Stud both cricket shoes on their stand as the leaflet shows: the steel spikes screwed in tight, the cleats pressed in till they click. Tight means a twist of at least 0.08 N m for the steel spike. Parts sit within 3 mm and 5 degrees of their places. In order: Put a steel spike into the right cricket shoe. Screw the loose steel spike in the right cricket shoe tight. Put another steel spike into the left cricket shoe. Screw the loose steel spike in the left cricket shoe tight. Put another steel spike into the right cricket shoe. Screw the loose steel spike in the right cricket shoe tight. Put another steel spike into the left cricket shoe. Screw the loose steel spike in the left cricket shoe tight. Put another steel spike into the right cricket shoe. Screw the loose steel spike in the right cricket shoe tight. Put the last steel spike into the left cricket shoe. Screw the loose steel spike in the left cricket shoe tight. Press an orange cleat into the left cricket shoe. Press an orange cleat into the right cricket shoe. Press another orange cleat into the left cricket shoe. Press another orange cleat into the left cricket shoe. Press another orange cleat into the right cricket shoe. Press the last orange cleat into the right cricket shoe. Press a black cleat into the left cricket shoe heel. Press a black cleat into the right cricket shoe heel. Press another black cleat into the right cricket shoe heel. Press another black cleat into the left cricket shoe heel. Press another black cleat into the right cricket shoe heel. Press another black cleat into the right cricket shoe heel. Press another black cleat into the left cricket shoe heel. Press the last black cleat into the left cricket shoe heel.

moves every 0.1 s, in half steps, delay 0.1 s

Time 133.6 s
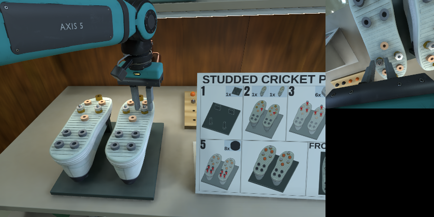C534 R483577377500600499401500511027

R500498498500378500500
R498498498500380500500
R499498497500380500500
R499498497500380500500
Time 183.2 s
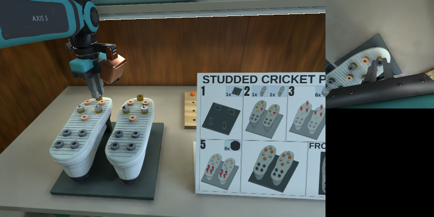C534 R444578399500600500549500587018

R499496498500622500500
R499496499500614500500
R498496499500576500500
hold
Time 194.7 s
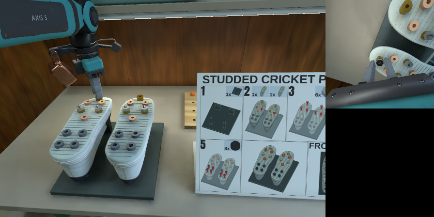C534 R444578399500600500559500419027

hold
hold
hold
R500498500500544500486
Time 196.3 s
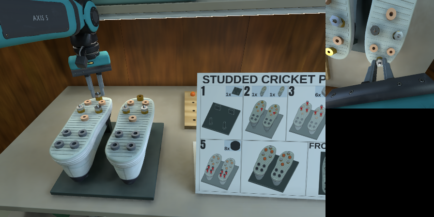C534 R444578399500600500403500475018

R498496498500614500500
R498496498500608500500
R500496498500598500500
R499496498500586500500
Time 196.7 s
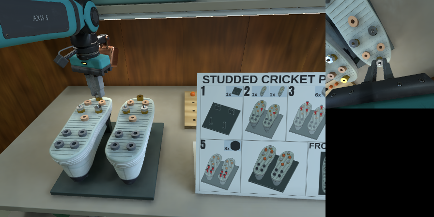C534 R444578399500600500411500546018

R499496498500578500500
R499496498500566500500
R499496499500554500500
R498496499500538500500
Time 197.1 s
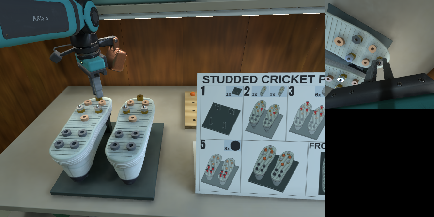C534 R444578399500600500444500583018

R498496499500526500500
R499496497500514500500
hold
R499496497500502500500
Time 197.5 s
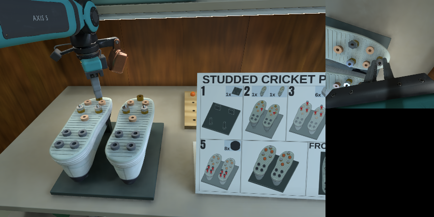C534 R444578399500600500457500590018

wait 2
R499496497500500500510
R499494497500500500509
R498494499
R498494499
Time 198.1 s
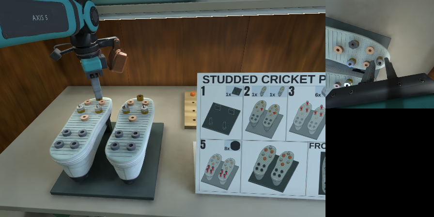C534 R444577399500600500457500591027

R499486497
R499478497500502500505
R499474497
R501476498500494500500
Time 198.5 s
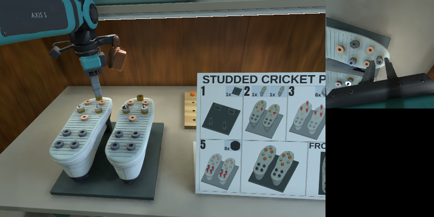C534 R444575399500600500458500591032

R501484498500468500500
R501492498500438500500
R499498497500418500500
R500498497500414500500
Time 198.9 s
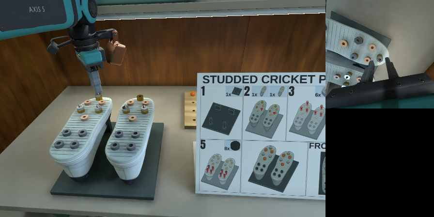C534 R444572399500600500442500581032

R499498499500414500500
R502496499501418502500
R510494501503442501500
R526490507504468500500
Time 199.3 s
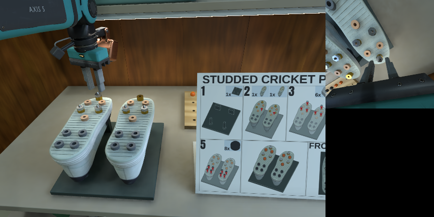C534 R444572400500600500407500537032

R553488516508480500500
R579492525512478499500
R601506531516472497500
R612524533519468495500
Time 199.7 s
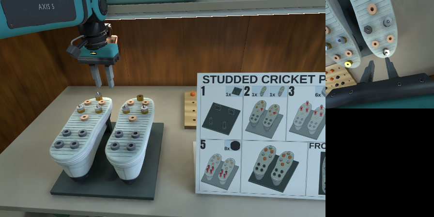C534 R453571403499600504402499518032

R617538531519468494500
R616544530520468493500
R615548532520468490500
R613550534518468489500
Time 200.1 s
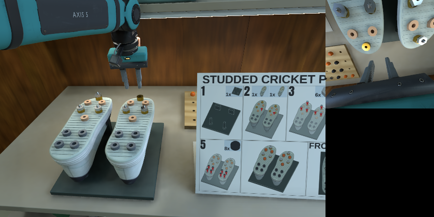C534 R475577409500599516400501496032

R611548534517468488500
R612548537516468488500
R612544541515468487500
R612542545512470486500
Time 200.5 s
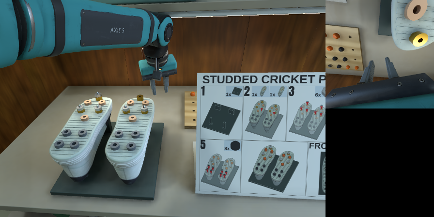C534 R496586416502596527403509475032

R610538551508470488500
R610532555507470488500
R608528557505470487500
R608524557504472487500
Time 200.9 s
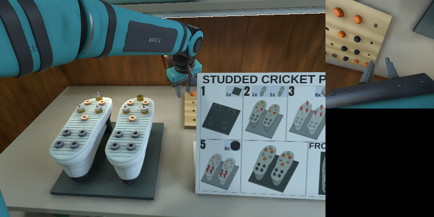C534 R518594426502594534412518457032

R608522557501472487500
R610520558498472487500
R611522554495470487500
R609522549491470488500
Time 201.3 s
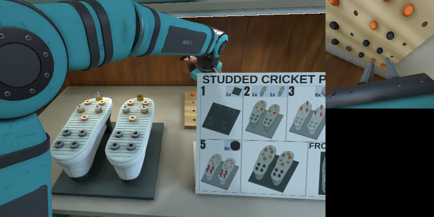C534 R539599437503594535423524441032

R602522541488472490500
R590520531486476492500
R567514520486482494500
R544508512491488495500
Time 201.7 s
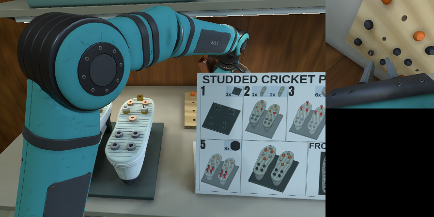C534 R559604446503596528437524426032

R522502506495494497500
hold
hold
hold
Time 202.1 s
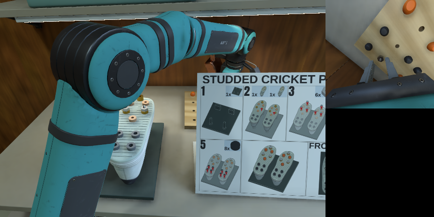C534 R565606448503597524442521421032

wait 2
R499504498490500500500
R497512500480500500500
R497518500474500502500
R497516500475500503500
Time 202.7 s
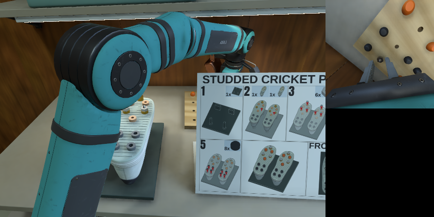C534 R565607448504598518442517420032

R500512497481500501500
R499506498486500500500
R499502498
R499500498496500501500
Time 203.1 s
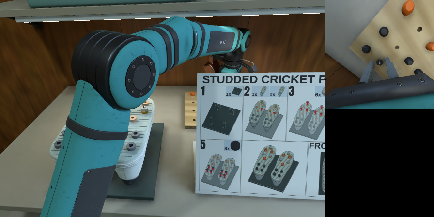C534 R565610448503600505442505419032

hold
hold
hold
R498496497500500500481
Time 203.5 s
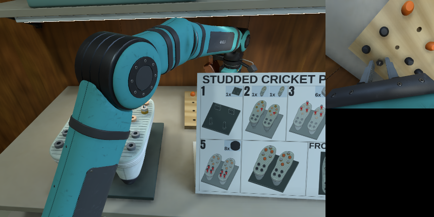C534 R565611448502600502442503419032

hold
hold
R499496498
R499490498504500499500
R499482498509500499493
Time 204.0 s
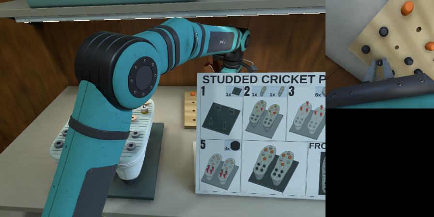C534 R565610448502600502442503419018

R499478498512500499504
R499484498
hold
hold
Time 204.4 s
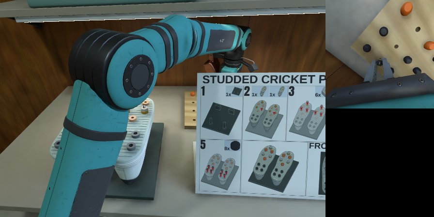C534 R565608448503600508442508419018

hold
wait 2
R496494488503498500500
R493490476506498501500
R484484453513496501500
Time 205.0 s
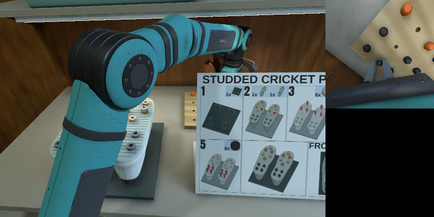C534 R565608447502600509443508419018

R476478434516494501500
R459470419517490500500
R441466414514488500500
R424466418511488498500
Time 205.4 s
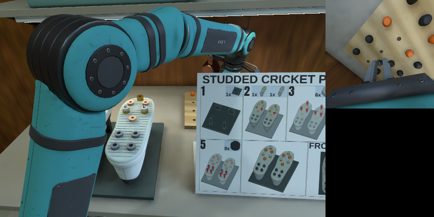C534 R559604435501598519447516417018

R413468425506488498500
R406468433502488499500
R404468438499490498500
R401464440499490498500
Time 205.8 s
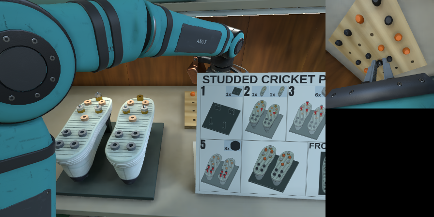C534 R543598421501597523454521414018

R400460444496488497500
R398454449495488498500
R400452453491488500500
R399448460489488500500
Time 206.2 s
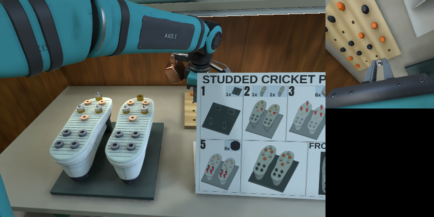C534 R524591411502598521460520410018

R400444464487488499500
R398442466487488499500
R397444466485488499500
R397446466485488501500
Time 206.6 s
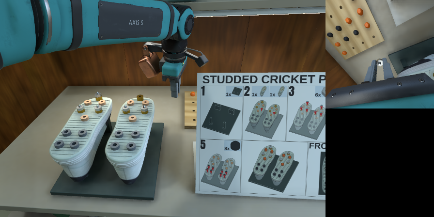C534 R504581404501599513468513406018

R397450469485488501500
R405460470486488502500
R416470474488490501500
R437484481490492501500
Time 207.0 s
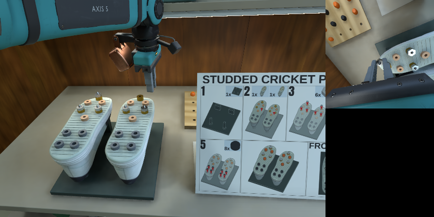C534 R486573398501600504476504403018

R455492486
R476498493
hold
hold
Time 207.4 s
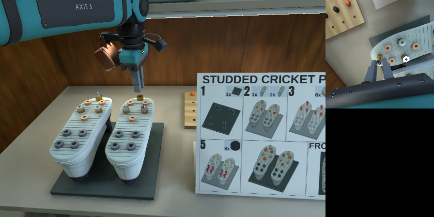C534 R478572396501600500478500402018

hold
R500504498498500500500
R500512498
R498516498
R498514498
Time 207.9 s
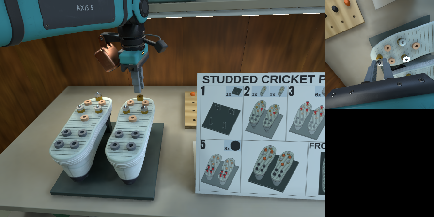C534 R478573396500600499478500402018

R498512498
R500510498
R500506498
R499504496
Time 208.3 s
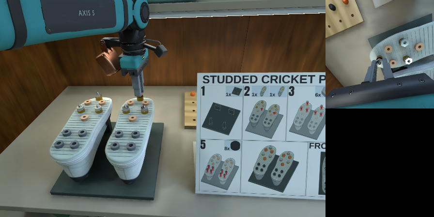C534 R478576396500600499478499402018

hold
hold
R500500498500546502500
R500500498500592502500
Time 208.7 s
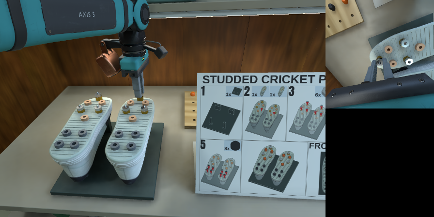C534 R478577396500600500478500402018

R499500498500620500500
R499500498500624500500
R499500498500624500500
R498500499500624500500
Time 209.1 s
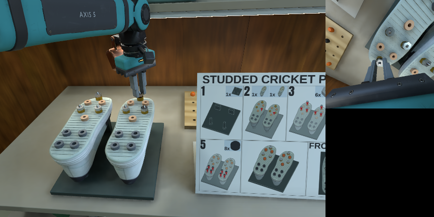C534 R478577396499600500422499438018

R499500497500626500500
R499500498500626500500
R498500498500626500500
R498500498500624500500
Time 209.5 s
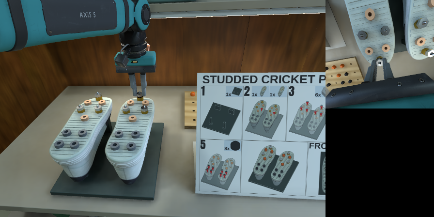C534 R478577396499600500401499515018

R499500498500624500500
R499500498500626500500
R499500499500626500500
R498500499500626500500
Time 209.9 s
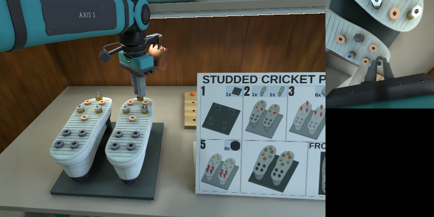C534 R478577396500600500444499583018

R499500497500624500500
R498500498500624500500
R498500498500626500500
R498500498500626500500
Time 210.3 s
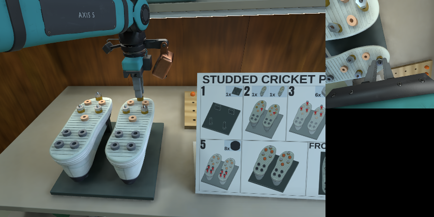C534 R478577396500600501522499597018

R499500498500626500500
R499498498500624500500
R499498499500626500500
R498498499500618500500
